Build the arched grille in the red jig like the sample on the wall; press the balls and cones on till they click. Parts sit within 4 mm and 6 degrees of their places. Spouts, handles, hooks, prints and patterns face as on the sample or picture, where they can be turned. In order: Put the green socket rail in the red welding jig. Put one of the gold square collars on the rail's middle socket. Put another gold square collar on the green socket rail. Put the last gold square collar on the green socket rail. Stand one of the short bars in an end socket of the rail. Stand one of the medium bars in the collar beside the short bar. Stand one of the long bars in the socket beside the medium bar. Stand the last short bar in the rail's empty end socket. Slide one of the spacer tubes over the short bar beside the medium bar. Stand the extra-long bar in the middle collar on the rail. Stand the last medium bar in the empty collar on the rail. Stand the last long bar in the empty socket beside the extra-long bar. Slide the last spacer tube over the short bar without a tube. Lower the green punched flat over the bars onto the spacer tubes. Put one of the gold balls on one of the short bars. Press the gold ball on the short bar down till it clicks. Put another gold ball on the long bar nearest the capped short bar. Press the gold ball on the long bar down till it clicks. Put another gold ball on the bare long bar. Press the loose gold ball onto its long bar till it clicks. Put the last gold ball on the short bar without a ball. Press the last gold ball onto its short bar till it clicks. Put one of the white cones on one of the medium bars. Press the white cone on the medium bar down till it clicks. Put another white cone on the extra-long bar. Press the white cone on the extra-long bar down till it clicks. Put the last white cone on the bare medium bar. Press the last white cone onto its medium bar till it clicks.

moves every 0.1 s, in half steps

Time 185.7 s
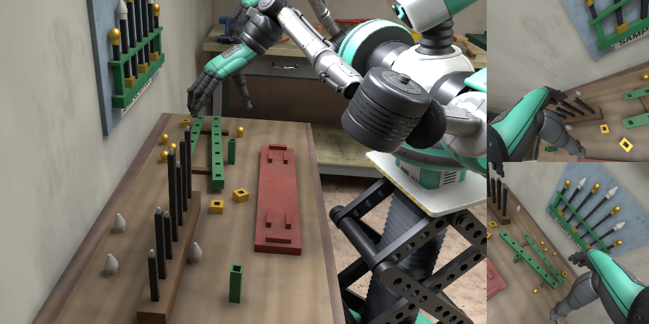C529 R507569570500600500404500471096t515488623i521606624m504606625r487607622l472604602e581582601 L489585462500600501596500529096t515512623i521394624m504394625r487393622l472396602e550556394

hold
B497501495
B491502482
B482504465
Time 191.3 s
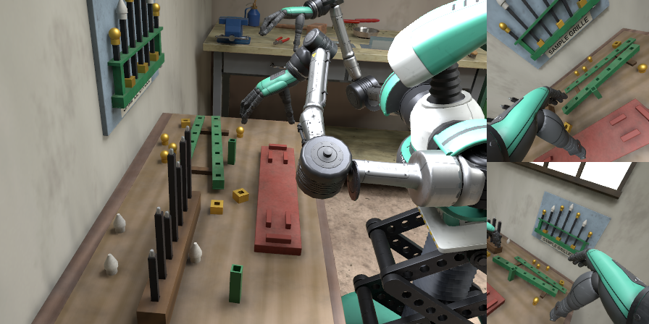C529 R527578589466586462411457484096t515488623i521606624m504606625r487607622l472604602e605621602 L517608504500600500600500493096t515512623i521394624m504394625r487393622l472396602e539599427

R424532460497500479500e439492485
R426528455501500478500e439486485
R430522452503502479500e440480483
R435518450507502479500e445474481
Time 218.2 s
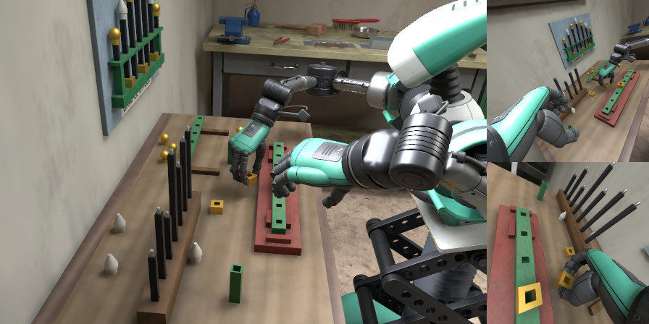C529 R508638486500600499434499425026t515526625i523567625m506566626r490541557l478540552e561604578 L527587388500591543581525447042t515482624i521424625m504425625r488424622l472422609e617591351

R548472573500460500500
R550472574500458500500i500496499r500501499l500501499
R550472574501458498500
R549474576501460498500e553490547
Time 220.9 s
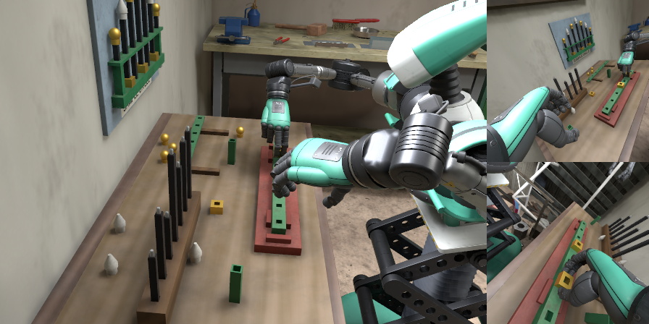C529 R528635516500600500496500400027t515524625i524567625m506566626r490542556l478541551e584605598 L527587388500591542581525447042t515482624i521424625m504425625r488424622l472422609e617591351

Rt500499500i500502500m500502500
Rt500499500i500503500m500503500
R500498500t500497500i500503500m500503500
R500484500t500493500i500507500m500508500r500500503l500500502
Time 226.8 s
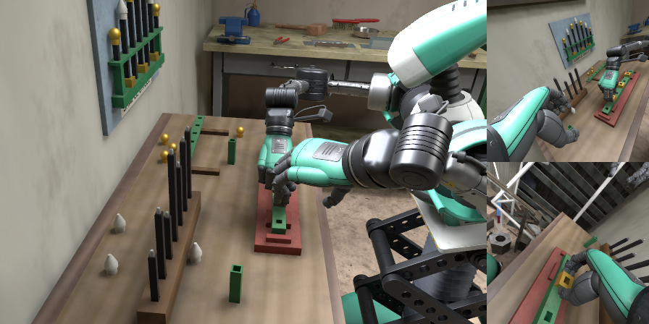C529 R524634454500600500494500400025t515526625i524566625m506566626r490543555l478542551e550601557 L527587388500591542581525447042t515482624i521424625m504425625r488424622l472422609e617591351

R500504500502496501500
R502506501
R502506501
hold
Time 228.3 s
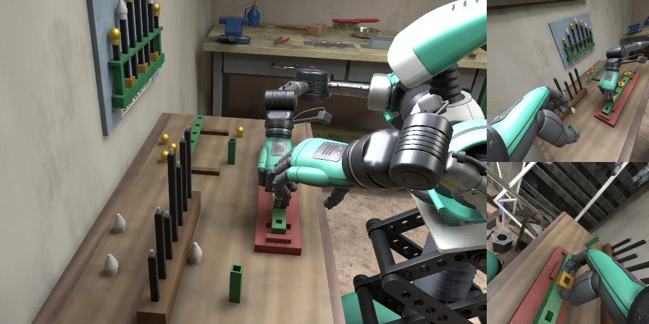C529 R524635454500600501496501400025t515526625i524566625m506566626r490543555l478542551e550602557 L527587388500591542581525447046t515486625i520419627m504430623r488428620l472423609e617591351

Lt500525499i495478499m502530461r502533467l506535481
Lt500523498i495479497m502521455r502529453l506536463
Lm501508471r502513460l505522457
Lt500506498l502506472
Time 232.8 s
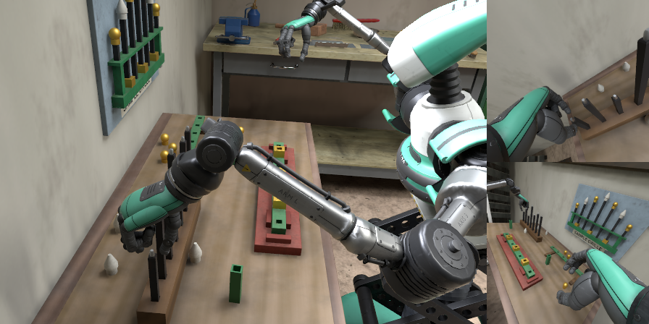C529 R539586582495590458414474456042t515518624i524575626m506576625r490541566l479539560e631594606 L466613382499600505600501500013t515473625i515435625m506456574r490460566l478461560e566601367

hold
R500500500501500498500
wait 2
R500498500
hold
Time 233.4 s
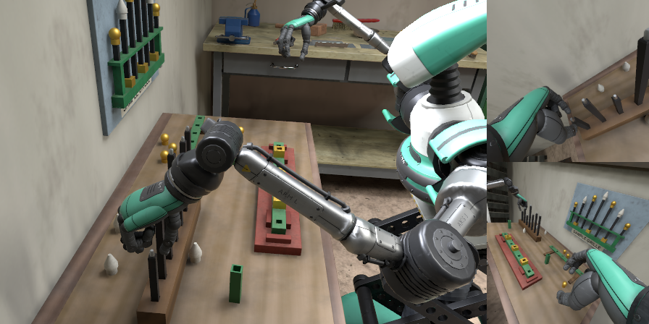C529 R539586583495591458414475456042t515518624i524575626m506576625r490541566l479539560e631594606 L466613382499600505600501500013t515473625i515435625m506456574r490460566l478461560e566601367

hold
hold
L502510501500498500500
L504524500501496498500e511502492
L503538499
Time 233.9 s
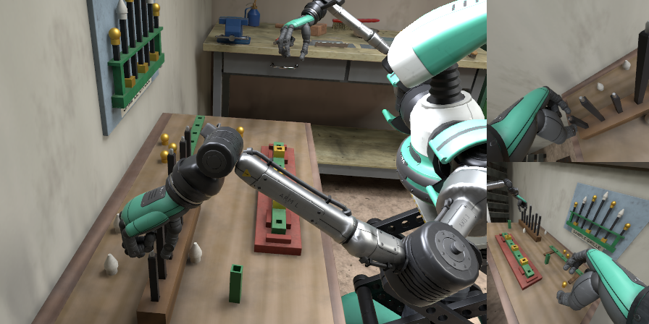C529 R539586583495591458414475456042t515518624i524575626m506576625r490541566l479539560e631594606 L467616382500600505600500501013t515473625i515435625m506456574r490460566l478461560e567602366

L501546498
L500554500
L500556500t500496500i500501500
L500544500t500494500i500504500
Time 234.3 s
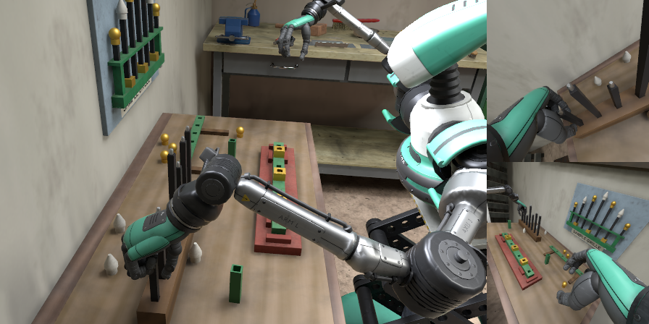C529 R539586583495591458414475456042t515518624i524575626m506576625r490541566l479539560e631594606 L467627382500600506600500501011t515472625i515435625m506456574r490460566l478461560e569605364

L500530500t500494500
L502514501t500495500i500504500
Lt500495500i500504500
Lt500495500i500504500
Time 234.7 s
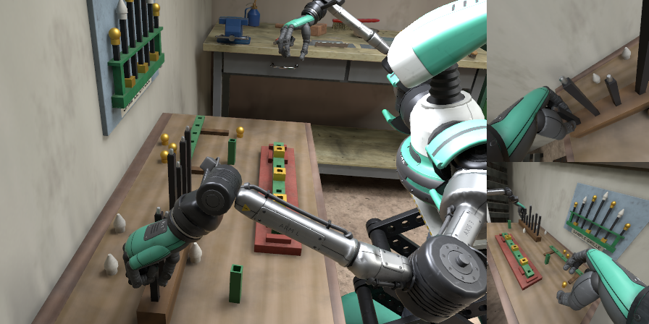C529 R539586583495591458414475456042t515518624i524575626m506576625r490541566l479539560e631594606 L467630382500600506600500501002t515465625i515440625m506456574r490460566l478461560e570606364

Lt500495500i500504500
Lt500497499i500502499
Lt501493498i501506498m500500498r500500499l501500499
Lt501489496i502511496m500500497r500500497l501500497
hold
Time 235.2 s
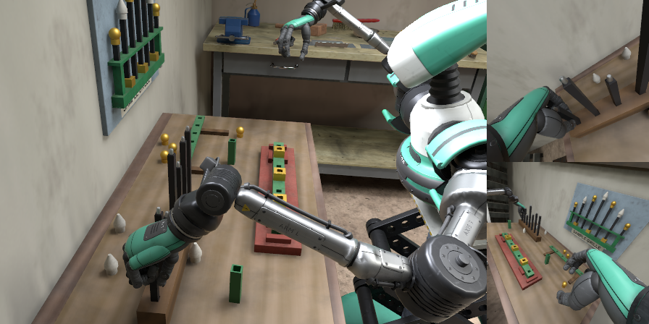C529 R539586583495591458414475456042t515518624i524575626m506576625r490541566l479539560e631594606 L467630382500600506600500501000t515463625i516441625m506456572r490460564l479461558e570606364

Lt501489496m500500497r500500497
Li502511497m500500497r500500497l501500497
Lm500500497
Lm500500497r500500497
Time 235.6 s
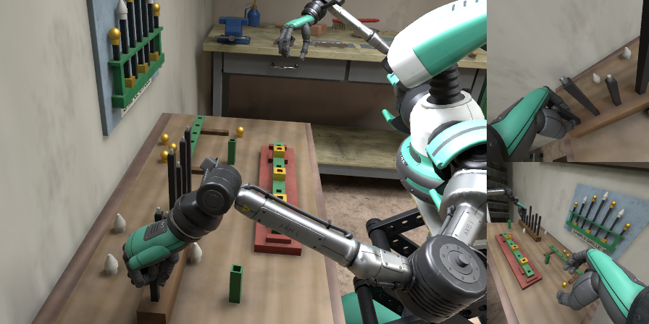C529 R539586583495591458414475456042t515518624i524575626m506576625r490541566l479539560e631594606 L467630382500600506600500501000t515463624i516441626m506456569r490460561l479461555e570606364

L499498502m500500497r500499497l500500498
hold
Lm500500497r500499498l500499498
L500498500
Lm500500497r500499498
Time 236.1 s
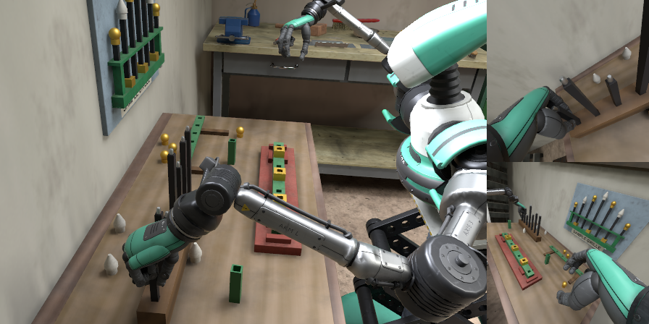C529 R539586583495591458414475456042t515518624i524575626m506576625r490541566l479539560e631594606 L467630382500600506600500501000t515463624i516441626m506456565r490459558l479460552e570606364

hold
L500488500m500499498r499499499l500499499
L500472500
L502452501t502490497i501509497r499499499
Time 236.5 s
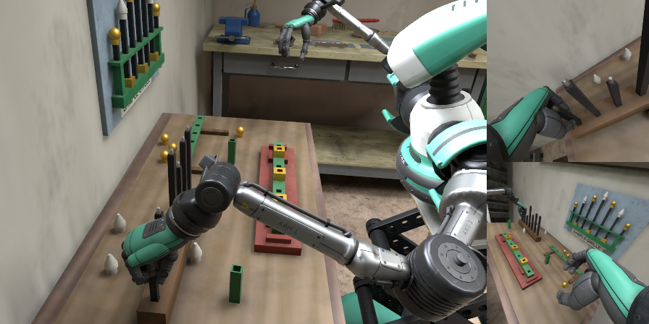C529 R539586582495591458414475456042t515518624i524575626m506576625r490541566l479539560e631594606 L466628382500600506600500501000t515463624i516441626m506455563r490458556l479459551e570606364

L502436501l500499499
L505428503r500499499
L513428506
L525436514497500501500
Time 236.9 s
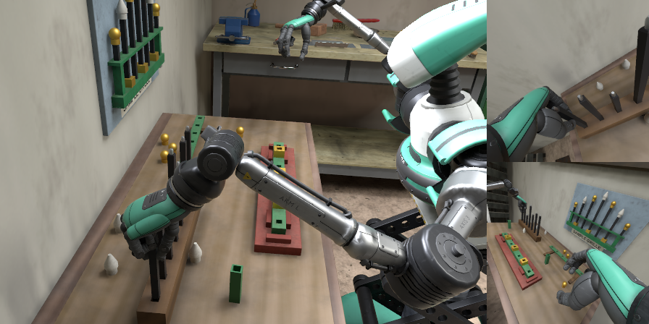C529 R539586583495591458414475456042t515518624i524575626m506576625r490541566l479539560e631594606 L467615382500600506600500501001t516464624i516441626m506455563r490457556l478458551e567602366

L536448521
L552462531498502499500e526486481
L569476541498502499500
L582486551498502499500t500491497
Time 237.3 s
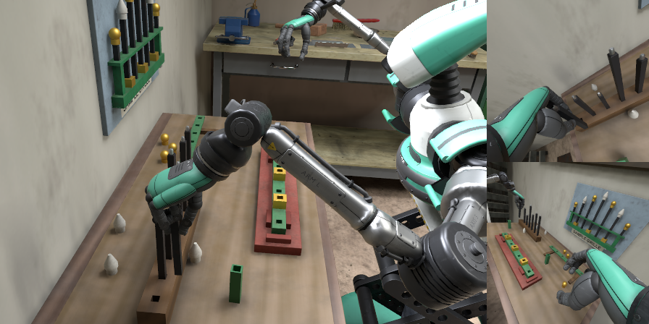C529 R539586583495591458414475456042t515518624i524575626m506576625r490541566l479539560e631594606 L477607388499600504600501501001t516464624i516441626m506455563r490457555l478458551e572599362

L590496562498502499500
L593496570498502499500
L592496578498502499500
L588494585498502499500
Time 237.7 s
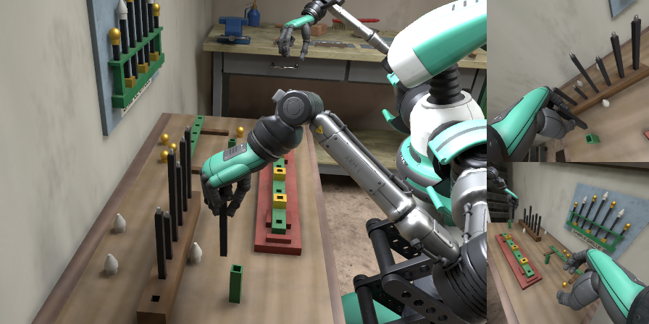C529 R539586583495591458414475456042t515518624i524575626m506576625r490541566l479539560e631594606 L496606402499600502600501499001t515464624i516441626m506455563r490457555l478458551e581599357

L581494591498502499500
L574496596
L565498601499502497500e464496516
L559498600496502498500e449494525
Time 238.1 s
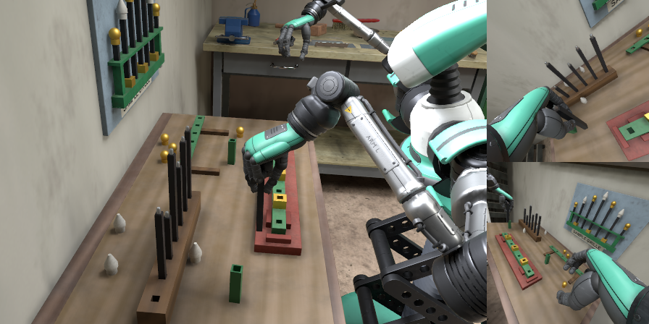C529 R539586583495591458414475456042t515518624i524575626m506576625r490541566l479539560e631594606 L512606420499600500600501498001t515464624i516441626m506455563r490457555l478458551e579598358

L551498594e441494532
L542498581498502499500
L531500565
L522508548
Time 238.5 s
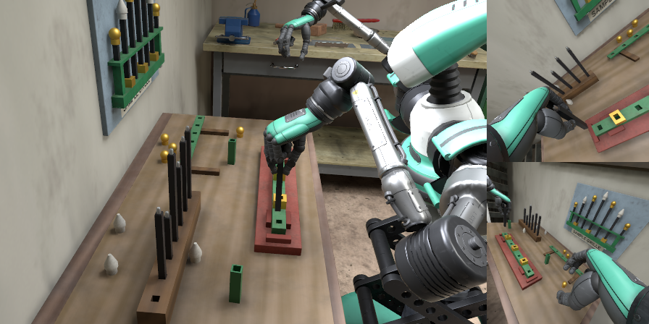C529 R539586583495591458414475456042t515518624i524575626m506576625r490541566l479539560e631594606 L521606437499600498600501497001t515464624i516441626m506455563r490457555l478458551e568597365

L514520531
L509532518
L506538507
L502534501
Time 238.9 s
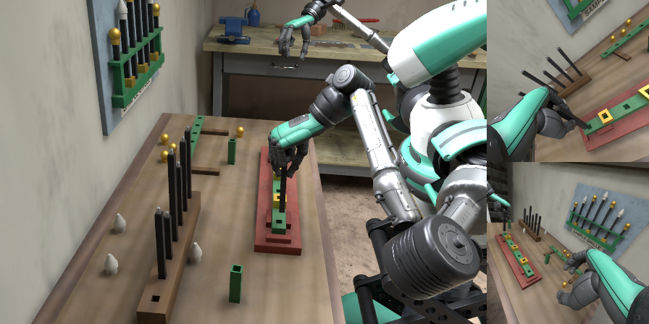C529 R539586583495591458414475456042t515518624i524575626m506576625r490541566l479539560e631594606 L523612442500600498600500497001t515464624i516441626m506455563r490457555l478458551e567599366

L500524500
L500512500
L500506500
hold
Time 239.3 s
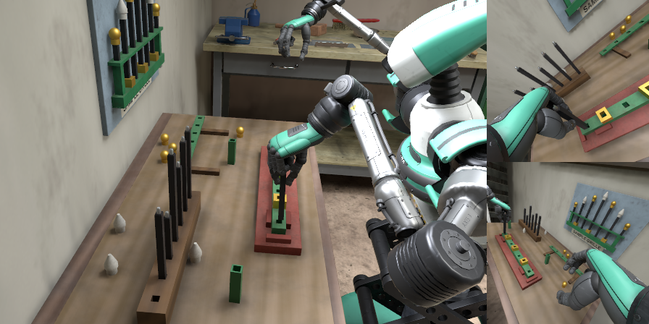C529 R539586583495591458414475456042t515518624i524575626m506576625r490541566l479539560e631594606 L523616441500600499600500497001t515464624i516441626m506455563r490457555l478458551e568601365

hold
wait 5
L500500500
L500500500499498502500t502491498
L500502500
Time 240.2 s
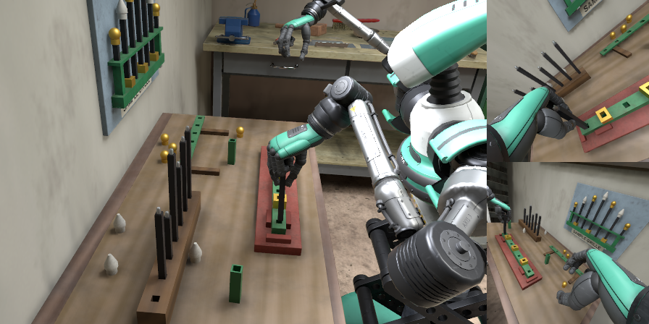C529 R539586583495591458414475456042t515518624i524575626m506576625r490541566l479539560e631594606 L523616441499600498600501498001t516464625i516441626m506455563r490457555l478458551e568601365

L501502503499498502500
L501502503499498502500
L499500502501496503500
L500500500
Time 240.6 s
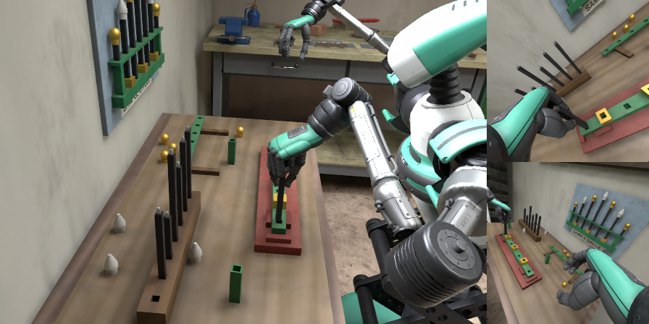C529 R539586583495591458414475456042t515518624i524575626m506576625r490541566l479539560e631594606 L523617442498600499600502500001t516464625i516441626m506455563r490457555l478458551e568601366

L500506500
L503510499
L502508501
L500506500
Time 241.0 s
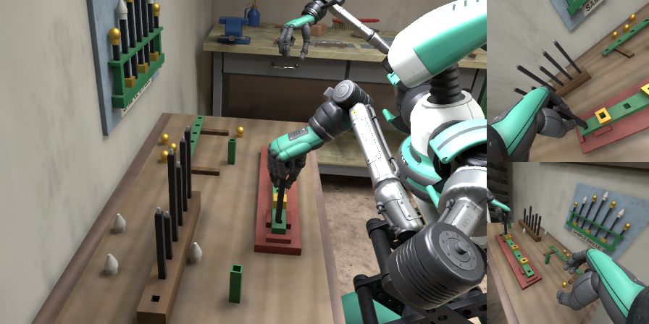C529 R539586583495591458414475456042t515518624i524575626m506576625r490541566l479539560e631594606 L523618442497600499600503500001t516464625i516441625m506455563r490457555l478458551e568602365

hold
hold
hold
L501500498
L501496498t500491497
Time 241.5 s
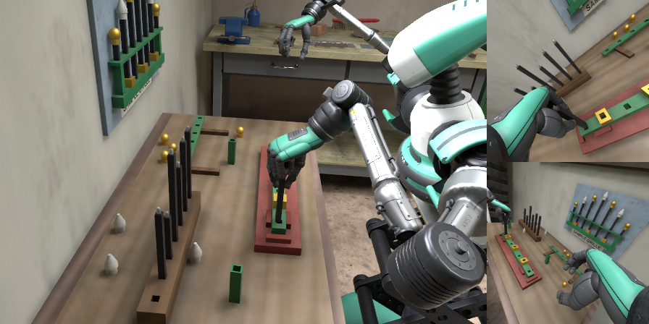C529 R539586583495591458414475456042t515518624i524575626m506576625r490541566l479539560e631594606 L523618442497600499600503500001t516464625i516441626m506455563r490457555l478458551e568602365

L500492500
L500490500
hold
hold
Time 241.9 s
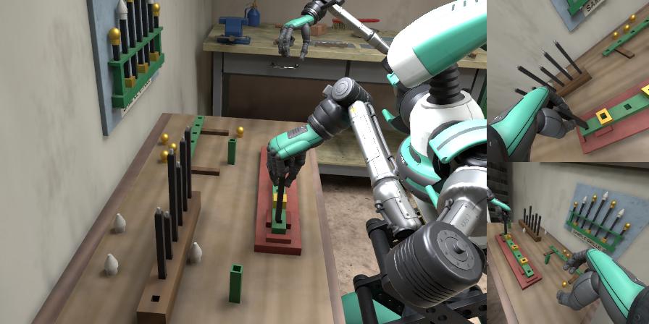C529 R539586583495591458414475456042t515518624i524575626m506576625r490541566l479539560e631594606 L523616442498600499600502500001t516464625i516441626m506455563r490457555l478458551e567601366

hold
hold
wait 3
L503498499
hold
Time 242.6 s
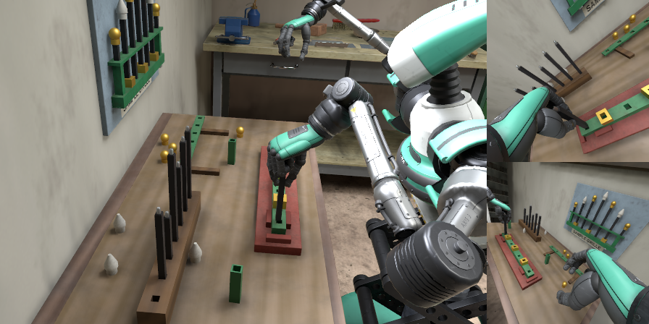C529 R539586583495591458414475456042t515518624i524575626m506576625r490541566l479539560e631594606 L523616442498600499600502500001t516464625i516441626m506455563r490457555l478458551e568601366

L503500499
L503502499
L503506499
L503510499
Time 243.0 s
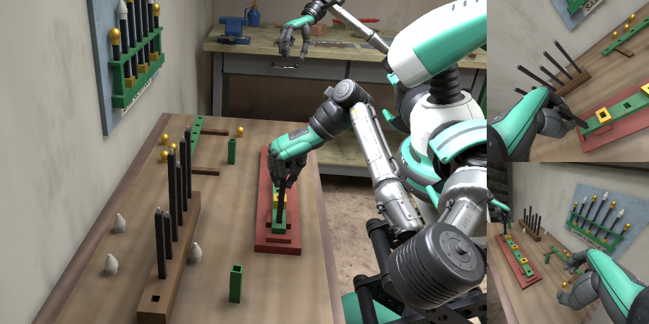C529 R539586583495591458414475456042t515518624i524575626m506576625r490541566l479539560e631594606 L523618441498600499600502500001t516464625i516441626m506455563r490457555l478458551e568601365

L500508500
L500504500
hold
hold
hold
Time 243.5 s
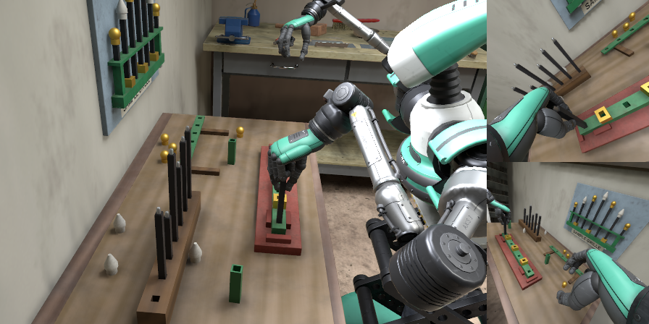C529 R539586583495591458414475456042t515518624i524575626m506576625r490541566l479539560e631594606 L523619442498600499600502500001t516464625i516441626m506455563r490457555l478458551e569602365

L500502496502500501500
L501508494506502501500
L502514492509504500500
L502518492509504500500
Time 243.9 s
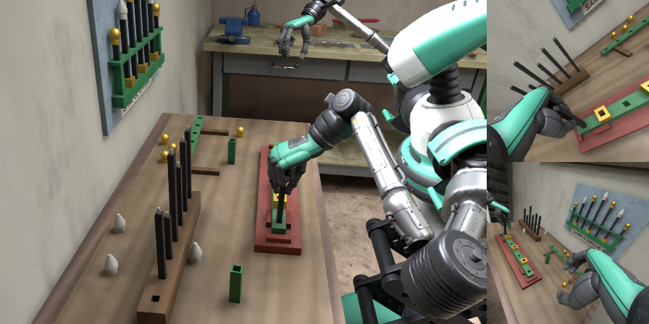C529 R539586583495591458414475456042t515518624i524575626m506576625r490541566l479539560e631594606 L523621440498600503600502498001t516464625i516441626m506455563r490457555l478458551e572603362

L500516491508502502500
L499514493506502501500t500493498i501507498
L500508496t500498499i500502499
L501504498503500499500t500501500i500499500
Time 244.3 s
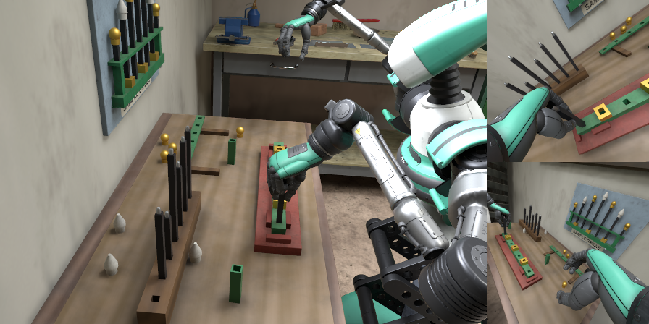C529 R539586583495591458414475456042t515518624i524575626m506576625r490541566l479539560e631594606 L523624439498600507600503497002t516465625i516441626m506455563r490457555l478458551e577603359

Lt500501500i500499500
Lt500502500i500498500
Lt500502500i500498500
L500498500t500507500i499495500m500500502r500501502l500501501
L502482501t500507500i499495500m500499504
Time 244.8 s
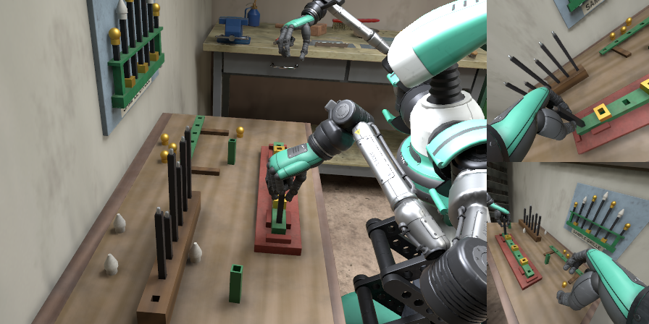C529 R539586583495591458414475456042t515518624i524575626m506576625r490541566l479539560e631594606 L523624439498600507600502498007t516468625i516438626m506455563r490458556l478458551e578603359

L502464501m500500505r500500505l501502505
L502442501m500502507r500501504l501501504e483478508
L501430498m500502506r500501507l501501506e477476511
L501424498m500500503
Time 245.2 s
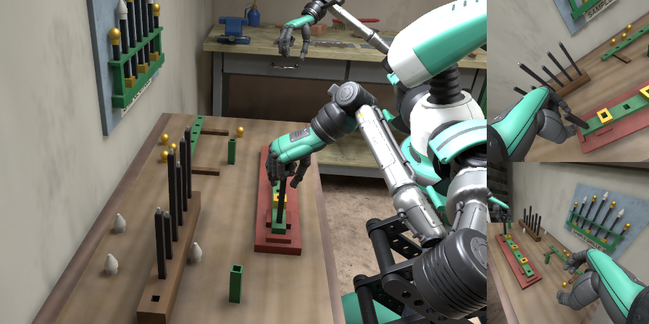C529 R539586583495591458414475456042t515518624i524575626m506576625r490541566l479539560e631594606 L523613439498600507600503498013t515473625i515434626m507456571r490459562l479460556e575600361

L495428496m500500502r500501504l500501504
L477436483m500500502r500500502l500500502
L457448465498502499500t500499500
L437464446m500500502r500500501
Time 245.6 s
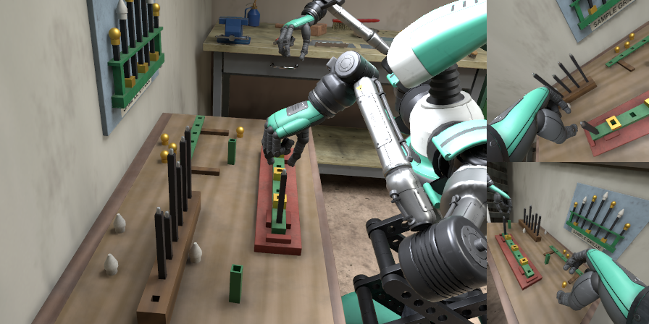C529 R539586583495591458414475456042t515518624i524575626m506576625r490541566l479539560e631594606 L519600436498600507600502497013t515473625i515434626m507457573r490459566l478461559e570597363

L421478432500502500500
L415486427500502500500
L413490426
L412492428
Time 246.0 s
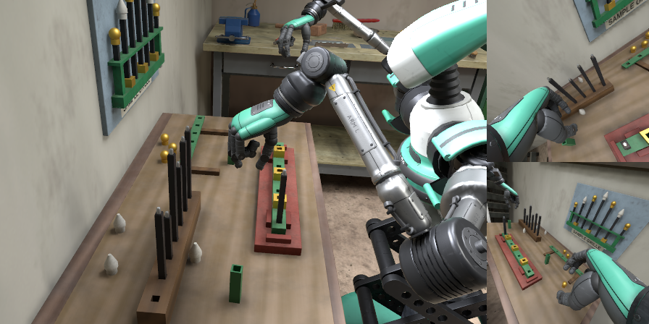C529 R539586583495591458414475456042t515518624i524575626m506576625r490541566l479539560e631594606 L502596422499600507600502495012t516472625i515434626m507456574r490460566l478461560e570597363

L412492428498500499500
L412492428498502499500e480492515
L412492428
L412494428
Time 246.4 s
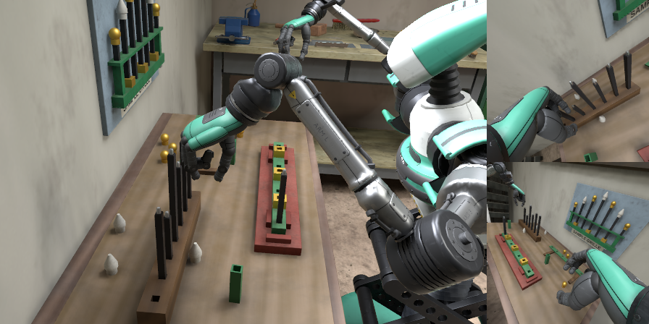C529 R539586583495591458414475456042t515518624i524575626m506576625r490541566l479539560e631594606 L484595408500600506600500494012t516472625i515434626m507456574r490460566l478461560e566596367

L415502432
L429516443497502501500
L447528458
L472532476
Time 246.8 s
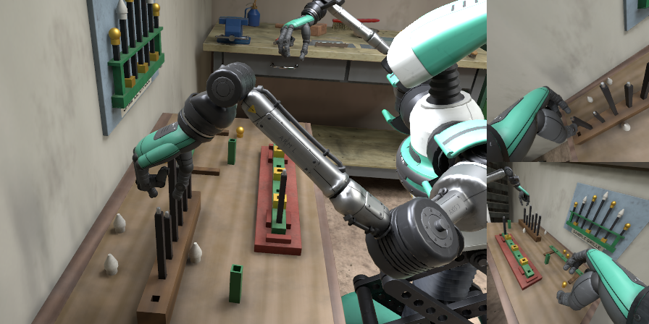C529 R539586583495591458414475456042t515518624i524575626m506576625r490541566l479539560e631594606 L469597396500600506600500493012t516472625i515434626m507456574r490460566l478461560e560595372

L489528490
L501516498
L501504503
L501500503
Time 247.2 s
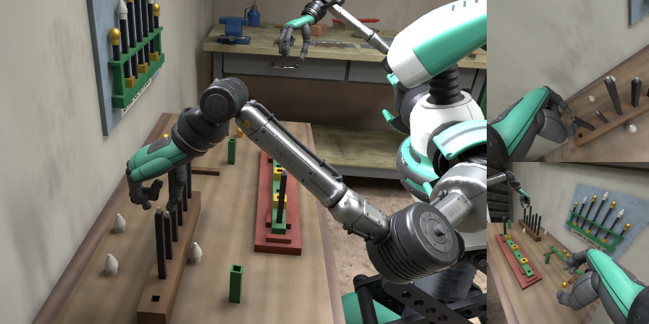C529 R539586583495591458414475456042t515518624i524575626m506576625r490541566l479539560e631594606 L467601394499600505600501494012t516472625i515434626m507456574r490460566l478461560e561597371

hold
hold
hold
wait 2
L500510500
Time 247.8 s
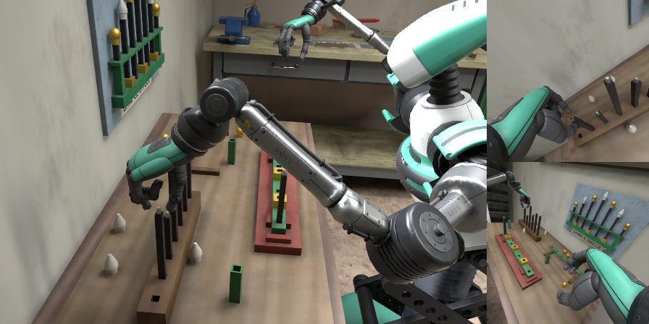C529 R539586583495591458414475456042t515518624i524575626m506576625r490541566l479539560e631594606 L467601395499600505600501494012t516472625i515434626m507456574r490460566l478461560e561597371

L500524500
L501538498
L501546498
L500554500
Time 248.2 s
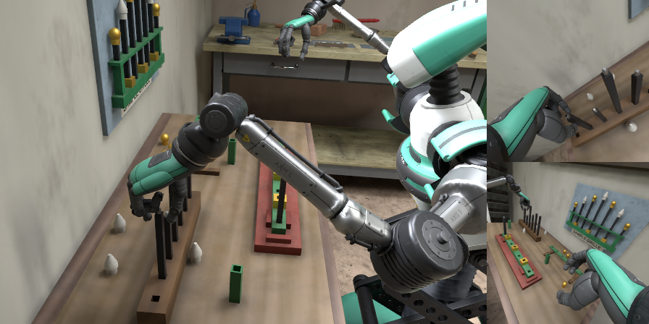C529 R539586583495591458414475456042t515518624i524575626m506576625r490541566l479539560e631594606 L467608395499600505600501494012t516472625i515434626m507456574r490460566l478461560e563600369

L500556500t499496500i500504500
L500546500t499494500i500506500
L502532501i500506500e511506492
L502516501t500494500i501506500e507498494
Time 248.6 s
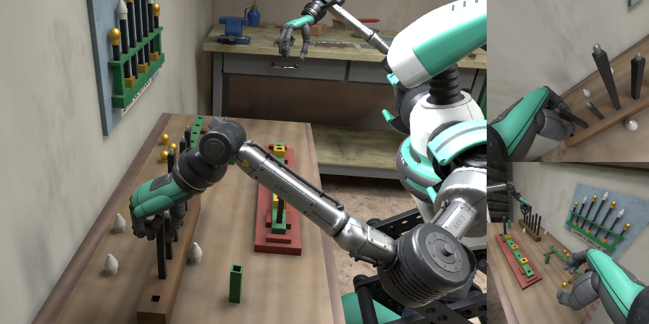C529 R539586583495591458414475456042t515518624i524575626m506576625r490541566l479539560e631594606 L467618395500600505600501494005t515467625i515439626m507456574r490460566l478461560e565604367

Lt500494500i501506500
Lt500494500i501506500
L500500500t500496498i500505498
Lt501492497i501509497m500500498r500500498l501500498
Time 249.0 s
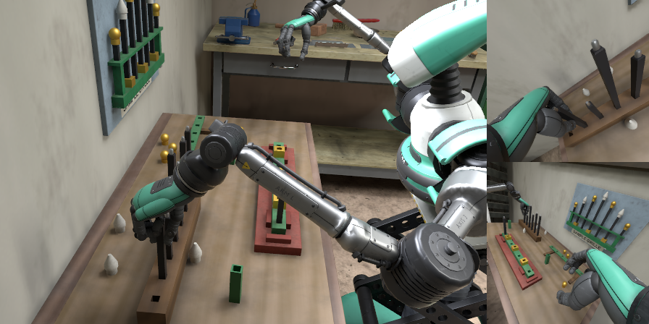C529 R539586583495591458414475456042t515518624i524575626m506576625r490541566l479539560e631594606 L468618395499600505600501494001t514465625i516441627m507456574r490460566l478461560e566603367

Lt502488495i502512495m500500497r500500497
Lm500500497l501500497
Lt502488496i502512496m500500497r500500497
Lm500500497r500500497l500500498
